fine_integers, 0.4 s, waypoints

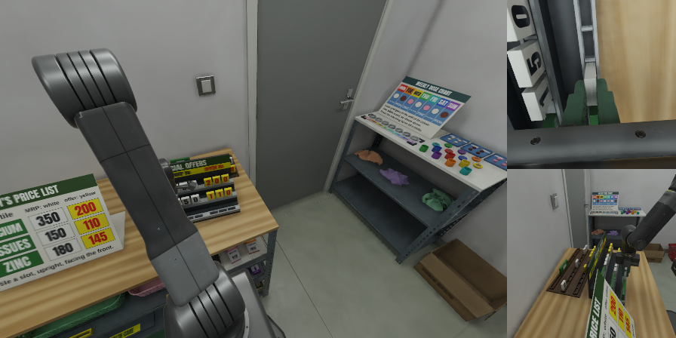R 472 47 71, 0 0 -100, -99 13 0, 11. Base. Camera -92 -34 733, 68 -31 -66, -41 -91 0
47152,4703,7125,-20713,23619,62,1073,0,0,0

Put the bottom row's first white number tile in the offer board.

47121,4670,6062,-20703,23613,56,0,-2,3,-2
